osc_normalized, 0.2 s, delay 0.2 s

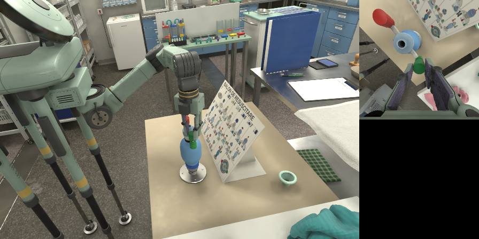R 592 -250 284, 0 0 -100, 79 -61 0, 27. Base. Camera 493 -862 767, 8 82 -57, 98 -16 -10

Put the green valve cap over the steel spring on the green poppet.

[-0.002, -0.002, -0.024, 0.000, 0.000, 0.000, 0.62, 0.000, 0.000, 0.000]
